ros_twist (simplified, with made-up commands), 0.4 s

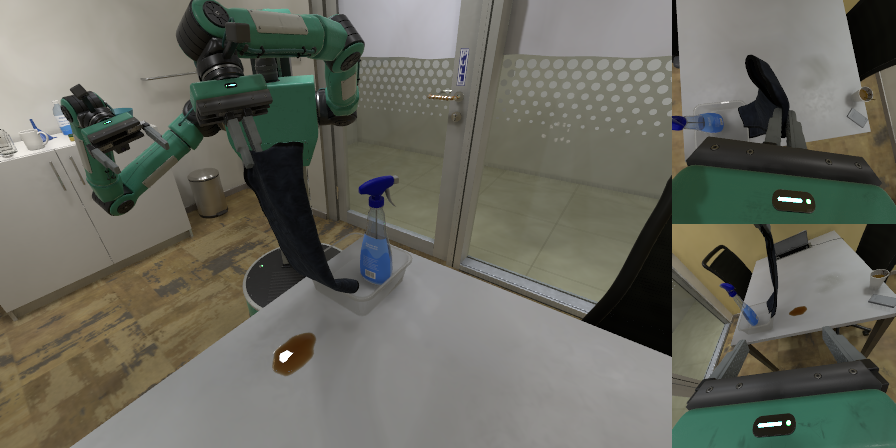R 560 -246 1102, 53 72 -43, 75 -64 -16, 110. L 810 63 1158, 49 28 -82, 48 -88 -1, 8. Camera 1304 172 1322, -86 2 -51, 6 100 -6

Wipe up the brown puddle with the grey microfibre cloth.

right_twist: {linear: {x: 0.000, y: 0.000, z: 0.000}, angular: {x: 0.00, y: 0.00, z: 0.00}}
right_gripper: {position: 0.110}
left_twist: {linear: {x: 0.128, y: -0.157, z: -0.057}, angular: {x: 0.05, y: -0.17, z: -1.09}}
left_gripper: {position: 0.008}
